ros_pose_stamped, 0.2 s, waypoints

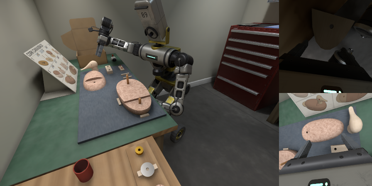R 404 -222 967, 51 1 -86, -26 -95 -16, 99. L 303 30 468, 0 -2 -100, -97 -24 0, 110. Base. Camera 746 643 1197, -52 -66 -54, -76 65 -6
right_pose: {position: {x: 0.4044, y: -0.2222, z: 0.9668}, orientation: {x: -0.953, y: 0.147, z: -0.260, w: 0.043}}
right_gripper: {position: 0.0995}
left_pose: {position: {x: 0.3025, y: 0.0304, z: 0.4683}, orientation: {x: 0.788, y: -0.615, z: 0.006, w: 0.006}}
left_gripper: {position: 0.1095}
base: {forward: 0.0000, left: 0.0000, turn_left: 0.000}

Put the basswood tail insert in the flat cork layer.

right_pose: {position: {x: 0.4044, y: -0.2223, z: 0.9665}, orientation: {x: -0.955, y: 0.148, z: -0.255, w: 0.042}}
left_pose: {position: {x: 0.3036, y: 0.0093, z: 0.4677}, orientation: {x: 0.788, y: -0.616, z: 0.005, w: 0.006}}
base: {forward: -0.0006, left: 0.0000, turn_left: 0.000}
